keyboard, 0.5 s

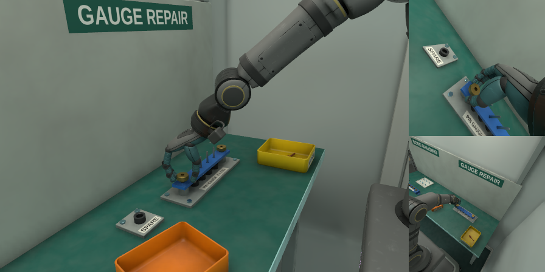R -55 291 545, 1 100 1, -95 1 31, 30, tips 13 18 105, 20 61 105, 5 61 105. Base. Camera 1142, -1 35 94, 100 3 0

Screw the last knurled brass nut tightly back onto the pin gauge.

> a1 r2 q49 index 0 1 0
